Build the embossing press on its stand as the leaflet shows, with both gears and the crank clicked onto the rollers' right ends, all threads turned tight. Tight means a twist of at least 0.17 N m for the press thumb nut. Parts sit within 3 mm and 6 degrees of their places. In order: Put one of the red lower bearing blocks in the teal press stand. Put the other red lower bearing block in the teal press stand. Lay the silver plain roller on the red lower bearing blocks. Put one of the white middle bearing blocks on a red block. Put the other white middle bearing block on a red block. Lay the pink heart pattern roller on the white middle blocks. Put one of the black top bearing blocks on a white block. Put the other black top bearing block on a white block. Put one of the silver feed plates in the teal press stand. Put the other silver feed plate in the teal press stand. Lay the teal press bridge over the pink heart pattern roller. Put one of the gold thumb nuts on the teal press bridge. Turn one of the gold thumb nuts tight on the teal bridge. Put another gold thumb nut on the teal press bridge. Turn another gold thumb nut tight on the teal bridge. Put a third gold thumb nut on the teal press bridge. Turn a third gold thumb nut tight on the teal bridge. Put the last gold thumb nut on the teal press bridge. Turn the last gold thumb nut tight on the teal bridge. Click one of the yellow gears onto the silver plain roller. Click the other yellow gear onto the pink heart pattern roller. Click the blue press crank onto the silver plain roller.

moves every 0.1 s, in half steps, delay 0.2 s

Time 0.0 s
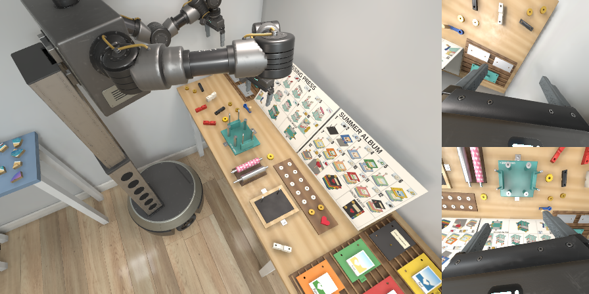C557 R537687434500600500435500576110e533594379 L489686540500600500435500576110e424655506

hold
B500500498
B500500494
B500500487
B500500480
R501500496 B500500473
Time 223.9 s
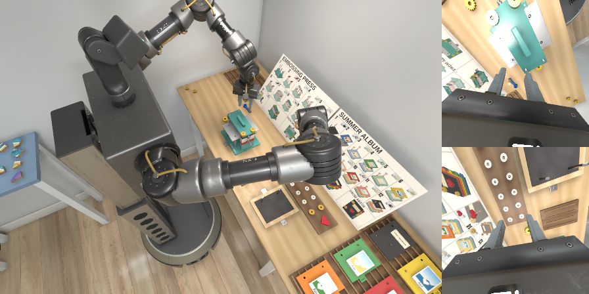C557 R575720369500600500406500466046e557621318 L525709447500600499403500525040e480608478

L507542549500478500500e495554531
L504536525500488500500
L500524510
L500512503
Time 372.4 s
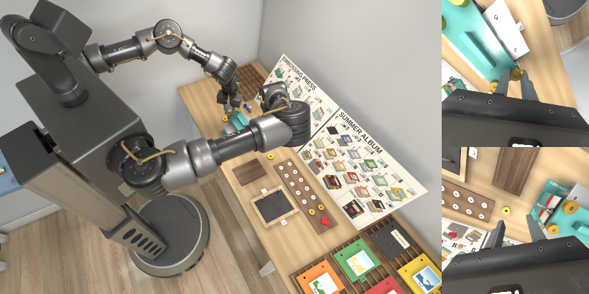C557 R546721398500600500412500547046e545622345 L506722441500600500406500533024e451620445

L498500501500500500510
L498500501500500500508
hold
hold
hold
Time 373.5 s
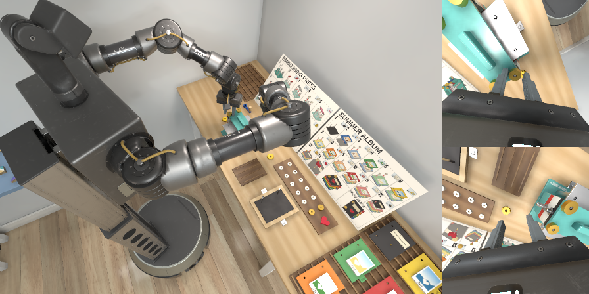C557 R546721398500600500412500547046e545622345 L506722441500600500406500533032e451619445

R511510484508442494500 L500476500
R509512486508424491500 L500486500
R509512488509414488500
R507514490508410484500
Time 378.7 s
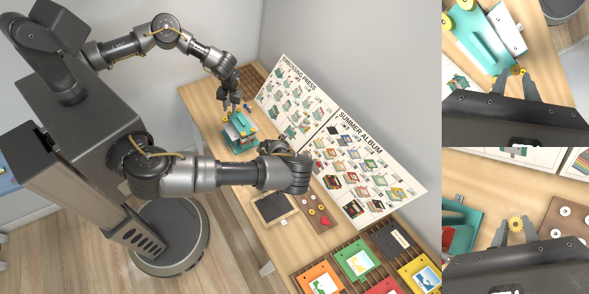C557 R556747399519586548577517439030e548647319 L506716441500600500406500533032e451616446

R485466504528554559500e502504450
R482466503526554563500
R481466502523554566500
R477468500519552568500
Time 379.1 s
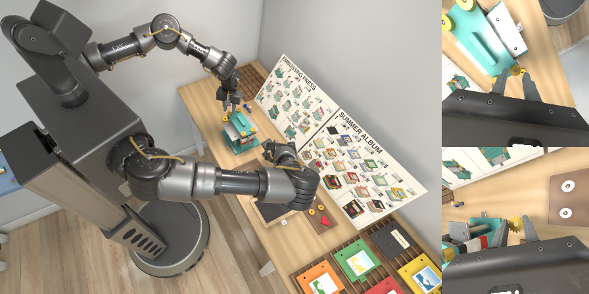C557 R554741399506581558541551424030e548647309 L506716441500600500406500533032e450616446

R474470499515548569500
R473472501512548572500
R472474499509546574500
R468476497507544575500
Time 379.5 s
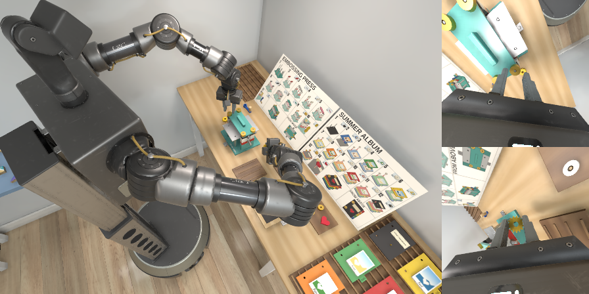C557 R549734399490574567483565426030e547649300 L506716441500600500406500533032e450616446

R465478497503542576500e492514476
R464482495501540577500e490516480
R466488495497534572500
R468494497495530569500
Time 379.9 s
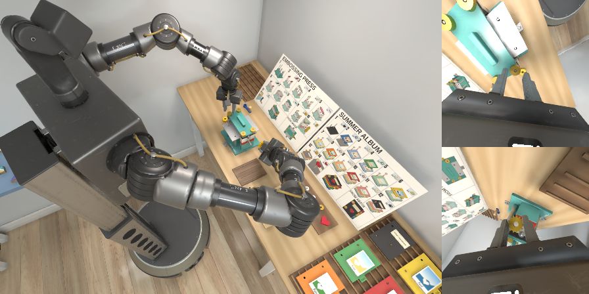C557 R541730398473561575427538443030e545652295 L506716441500600500406500533032e450616446

R469498499494524558500
R470502497495518546500
R479508499497510530500
R484512499498506517500
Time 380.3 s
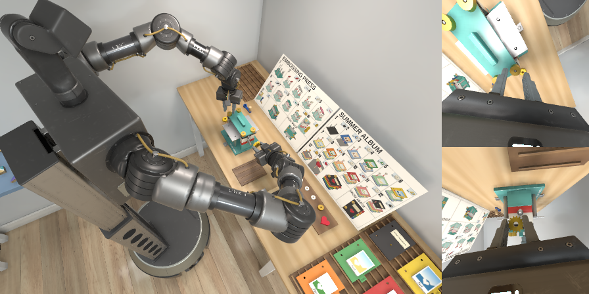C557 R536729398464552577412508454030e543657293 L506716441500600500406500533032e450616446

hold
hold
R500500500500500500500
hold
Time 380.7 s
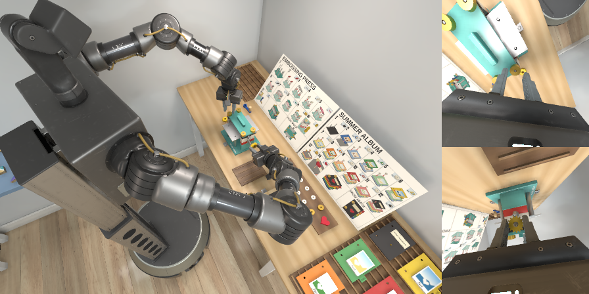C557 R534731398462550578410500456030e542659293 L506716441500600500406500533032e450616446

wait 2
R498502504
R498506507
R496518511
R496528511
R493528513
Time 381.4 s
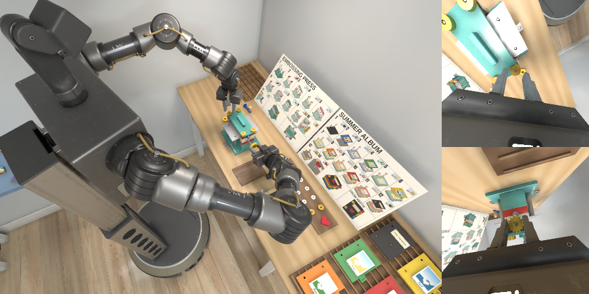C557 R534732399462550578410500456030e542661294 L506716441500600500406500533032e450616446

R494522515
R492514519
R492504519
R494500515
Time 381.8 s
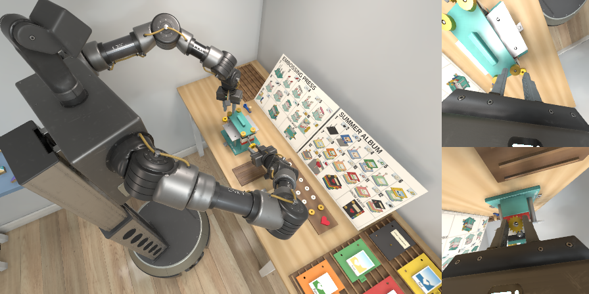C557 R533737402462550578410500456030e541664298 L506716441500600500406500533032e450616446

R494498509
hold
hold
hold
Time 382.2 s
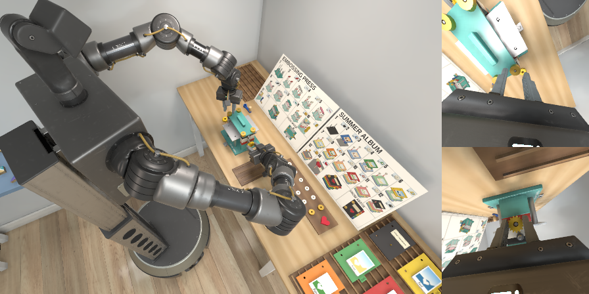C557 R531737404462551578410500456030e541665300 L506716441500600500406500533032e450616446

R496500505
R494500512
R489500521
R486498528
R484498532
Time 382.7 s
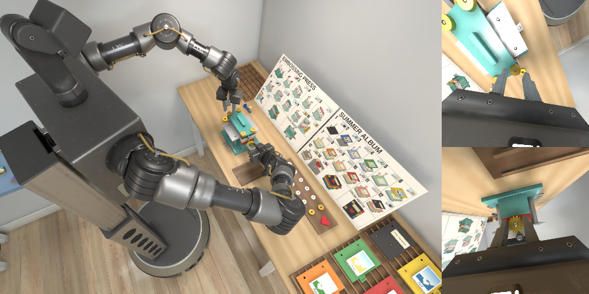C557 R530737407463550578410500456030e541665301 L506716441500600500406500533032e450616446

R486498531
R484498535
R481498537 L498502507
R481498537 L496502511
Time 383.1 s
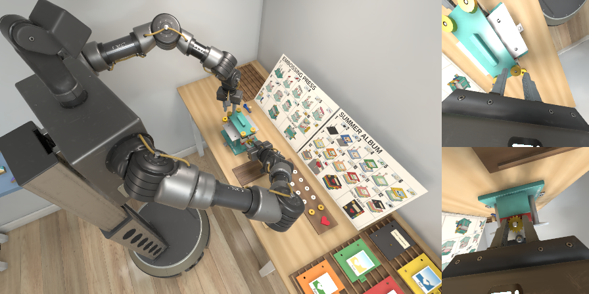C557 R529738408463551577410500457030e541666303 L507716439500600501406500534032e451616446

R482498536 L494502512
hold
hold
hold
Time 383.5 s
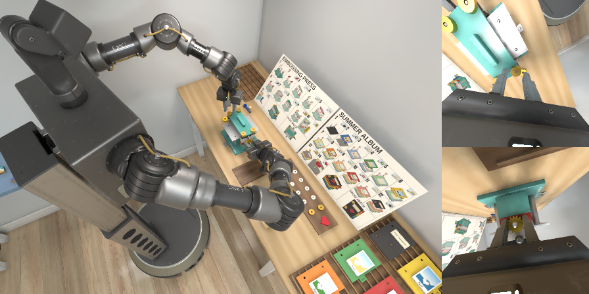C557 R529738409463552577410500457030e541666304 L506716440500600500406500533032e450616446

R489496521 L498502507
R494496509e501498502 L498502507
R498496501e502496496
R502496493 L498500501
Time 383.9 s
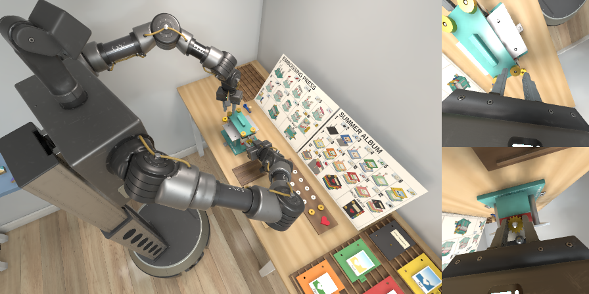C557 R529738409463552577410500457030e541666304 L506716441500600500406500533032e450616446

R502496493
R504498492 L504498495
L502500496500502500500
L502500499
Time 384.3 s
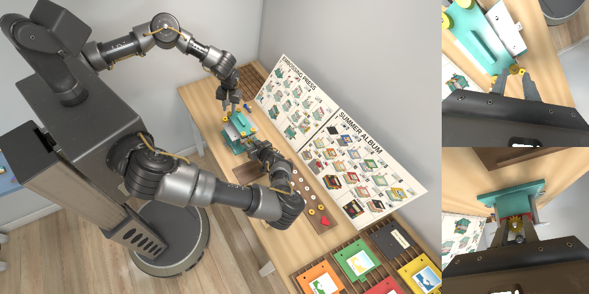C557 R529738409463551577410500456030e541665303 L506716441500600500406500533032e450616446

hold
hold
R502498496 L499500498
R500498500500500500512 L497500500
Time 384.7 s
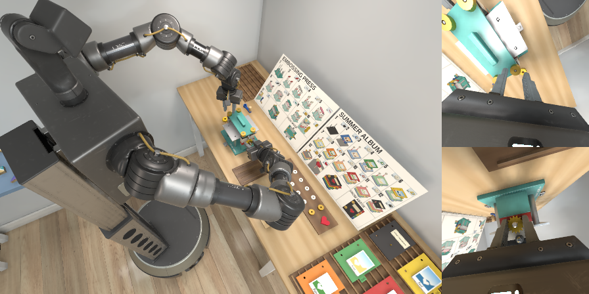C557 R529738409463551578410500456030e541666303 L506716441500600500406500534032e451616446

R500498500 L496498501500498500500
R500498500 L498498501
hold
hold
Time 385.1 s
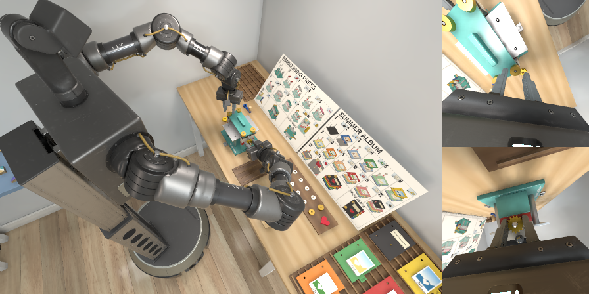C557 R529737409463551578410500457042e541665303 L506716441500600500406500533032e450616446

hold
R503494490 L487496500
R510486477 L472492499
R520470457497500500500 L444488502
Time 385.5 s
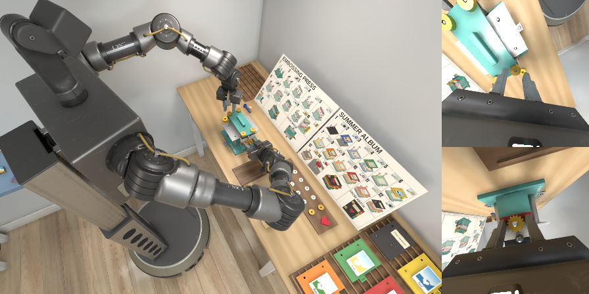C557 R529737408463551578410500457042e541665303 L505716441500600500406500533032e450615447

R526456442492500496500 L420488503
R528442444472500486500 L400496504
R520436457453498478504 L396506502
R507430490442498474500 L408522502
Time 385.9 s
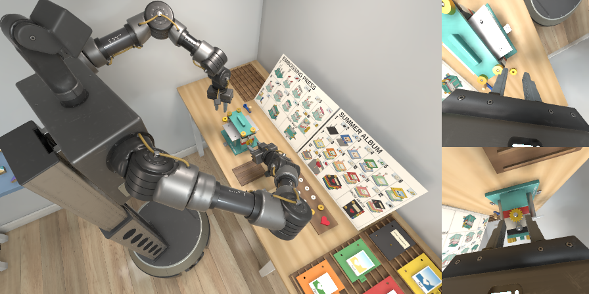C557 R534729398465558573410500457042e544656294 L491714441500600500406500533032e442609459

R495434519438498472500e535410602 L434530505
R487440545438498472500e526412653 L462532504
R486448554437500470500 L484526502
R480456556441500472500
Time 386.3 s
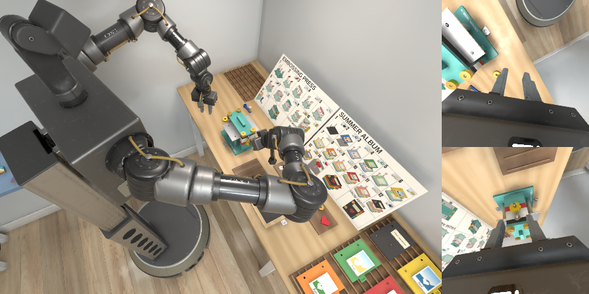C557 R534715401481590538410499456046e550638311 L476720442500600500406500533032e435611467

R477462555447500473500 L500504500
R477468553456500478500e445424672
R480476546467500483500e443430639
R487484535480500490500e454450591
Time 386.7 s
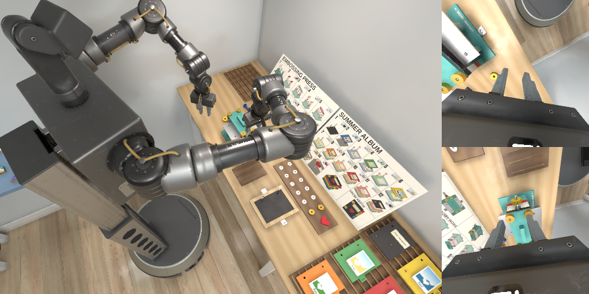C557 R530708410495600509410500456046e544623347 L476721442500600500406500533032e435612467

R489492526492500496500e472476549
Re487492520
hold
R499502498
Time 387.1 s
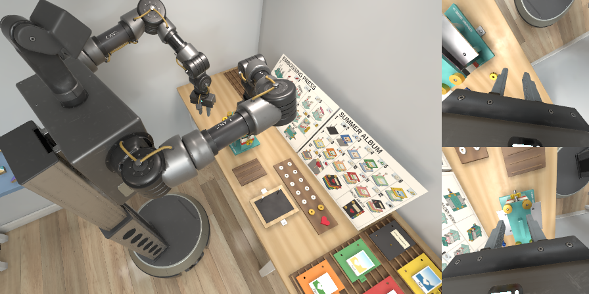C557 R528706416500600500410500457046e537616360 L476721442500600500406500533032e436612467

hold
hold
hold
B500500501
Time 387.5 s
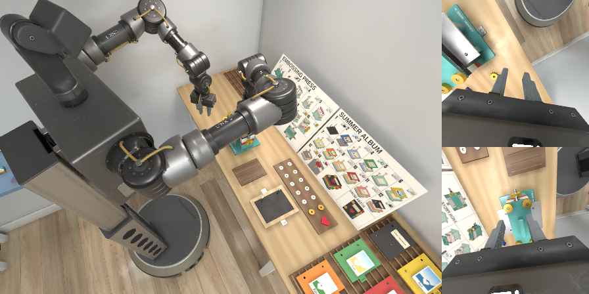C557 R528706416500600500410500457046e537616360 L476721442500600500406500533032e436612467

B500500509
B500500523
R497500502 L497500502 B500500540
R495498506 B500500554
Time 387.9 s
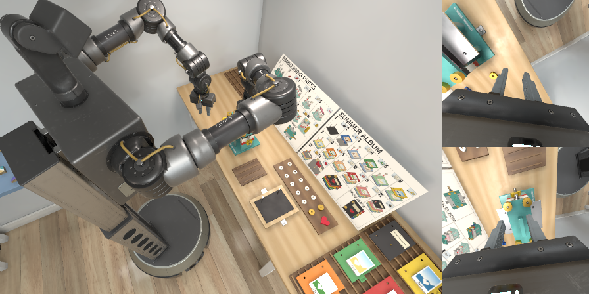C557 R527706419500600500411500454046e537616364 L474721443500600500405500531032e432612468

R494498506499498498500 B500500565
L497500502 B500500571
R498500501 B500500573
B500500570
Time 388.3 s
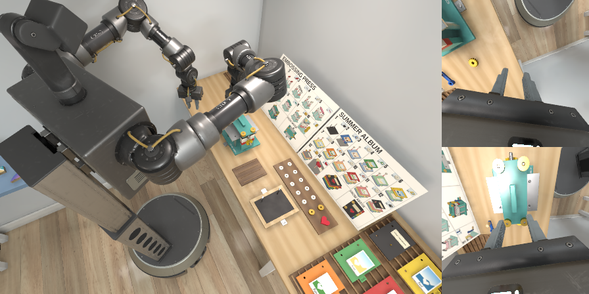C557 R511706441500600500421500439046e531616388 L455721456500600500401500514032e410612473

B500500562
R501500497 B500500551
B500500536
R503500497 B500500519
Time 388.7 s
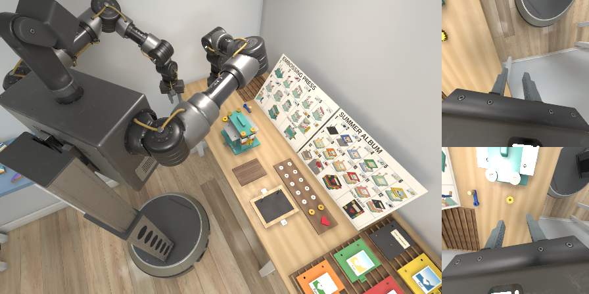C557 R491706460501600500434500425046e521616412 L433721464500600500400500495032e387612473

R505500497
R507500494 L505500497
hold
R500498500500502500500
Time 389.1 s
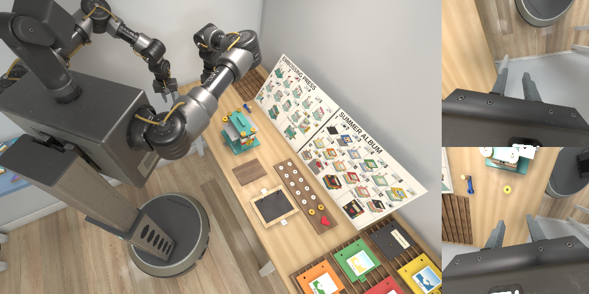C557 R488706463501600500436500423046e519616416 L430721465500600500400500492032e382612472

hold
R496498501500500500500
L500498500
hold
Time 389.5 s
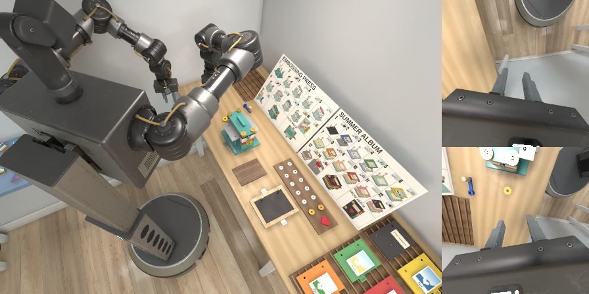C557 R488706463501600500436500424046e519616416 L430721465500600500400500492032e383612472

R502500500
hold
R498502499
R499512496500498498500
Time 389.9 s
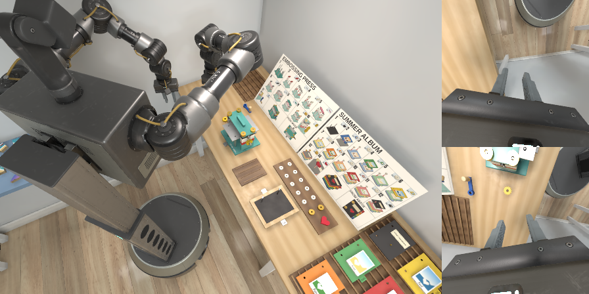C557 R488706463500600500436500423046e519616415 L430721465500600500400500492032e383612472

R501526494501492494500e489500507
R502548491498478484500e468500522
R502564491496462472500
R509580494493450463500
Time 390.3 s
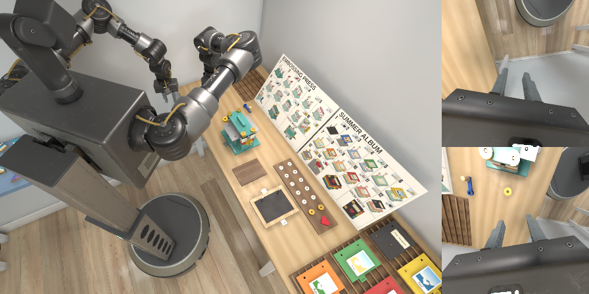C557 R489711462505600500441503419046e517617417 L430721465500600500400500492032e383612472

R517590494490444457500
R528586496486444458500
R534580496483448461500
R536566498484460467500
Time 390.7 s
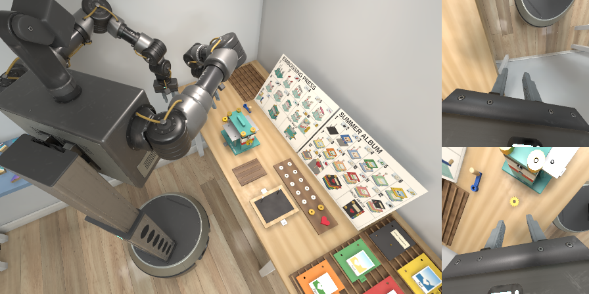C557 R492728461533595500477508403046e501626426 L430721465500600500400500492032e383612472

R533552498488470474500
R522534499492482485500
R514522499496492493500
R508510500
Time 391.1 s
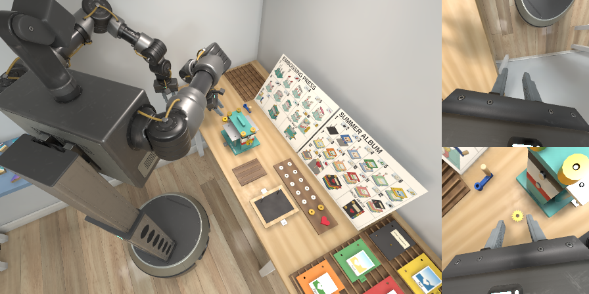C557 R498740460549587500500501400046e491636428 L430721465500600500400500492032e383612472

hold
hold
hold
hold
R502508500
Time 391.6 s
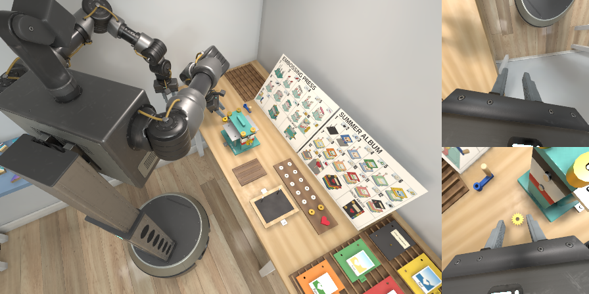C557 R499741460550586501501500400046e490637428 L430721465500600500400500492032e383612472

R504520499
R508536498e503538493
R510546498e505550488
R512550497e504550489
R510542500e500542490
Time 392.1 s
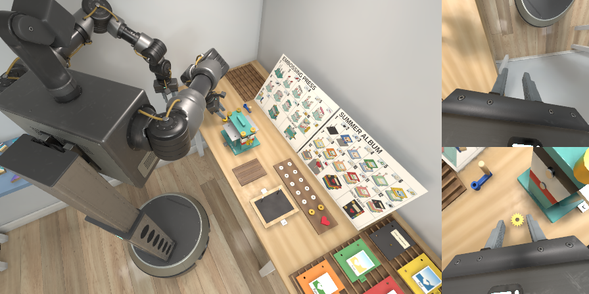C557 R500746460550586500501500400046e491644427 L430721465500600500400500492032e383612472

R506528501e502532491
R504516499e502522491
hold
R500502500
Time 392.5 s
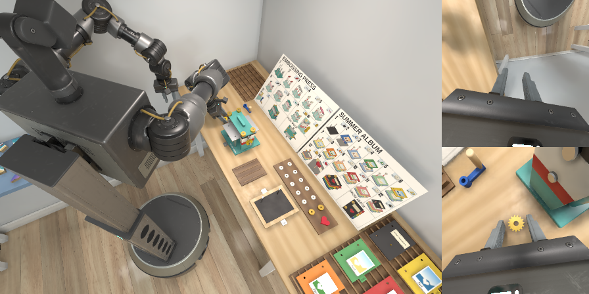C557 R502754460550587500501500400046e491651425 L430721465500600500400500492032e383612472

hold
R500500500500500500460
R500500500500500500460
R500500500500500500460
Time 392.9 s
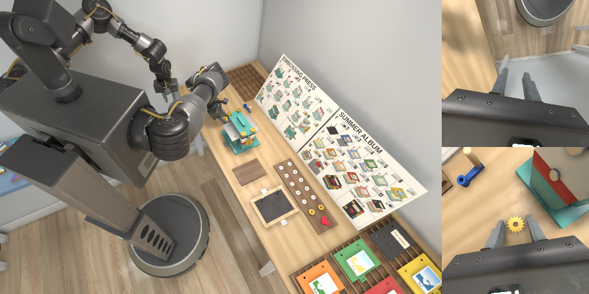C557 R502754460550586501501500400046e491651425 L430721465500600500400500492032e383612472

R500500500500500500460
R500500500500500500469
hold
hold
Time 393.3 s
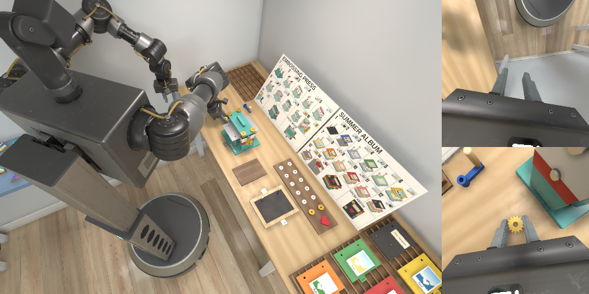C557 R502754460550586501501500400030e491651425 L430721465500600500400500492032e383612472

hold
R500484500
R500466500502502501500
R503440503514506507500
R507420504526512514500
R512408507541520527500
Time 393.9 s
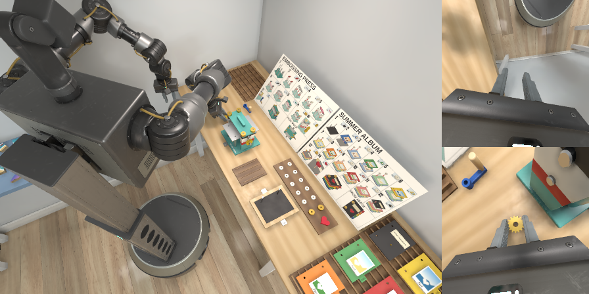C557 R502748460549587503499504400030e496646425 L430721465500600500400500492032e383612472

R518406508552528537500
R526406506558532546500e656432404
R533408502555534551500
R538414495550532556500
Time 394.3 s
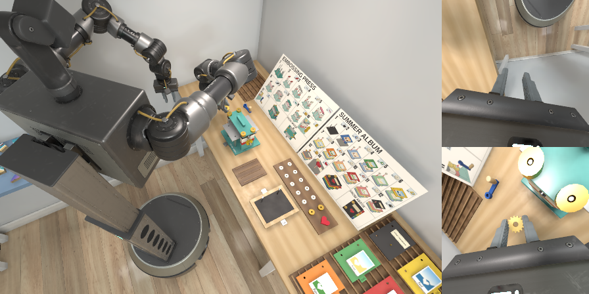C557 R505729462530591527477534409030e523630413 L430721465500600500400500492032e383612472

R545416491549530558500
R552426477543528562500e612506315
R556432466540528566500e590514306
R554442452537526569500e563522306
